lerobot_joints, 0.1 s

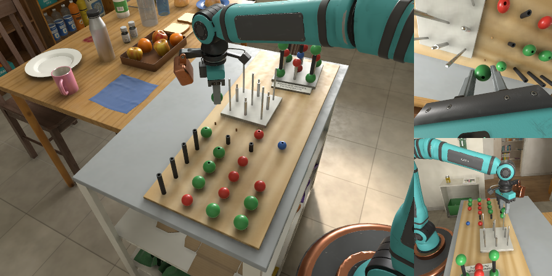R joints 16 4 102 0 74 -46, 663 -169 121, 0 0 -100, -50 87 0, 34. Camera 288 502 689, 39 -61 -69, -88 -47 -7
{"j1.pos": 15.8, "j2.pos": 3.5, "j3.pos": 102.0, "j4.pos": 0.2, "j5.pos": 74.2, "j6.pos": -45.7, "grip.pos": 31}

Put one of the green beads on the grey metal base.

{"j1.pos": 18.7, "j2.pos": 1.9, "j3.pos": 98.7, "j4.pos": 0.2, "j5.pos": 79.2, "j6.pos": -45.1, "grip.pos": 22}
